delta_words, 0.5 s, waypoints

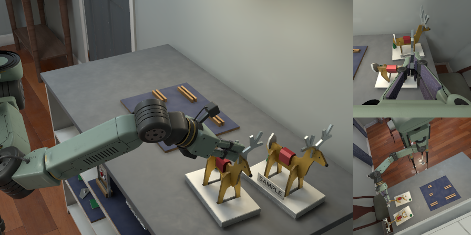R 139 631 829, 74 56 36, 43 0 -90, 5. Base. Camera 1677, 1 55 84, 100 -1 0

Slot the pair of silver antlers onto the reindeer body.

R down 8 near 1 close 5 B500500500
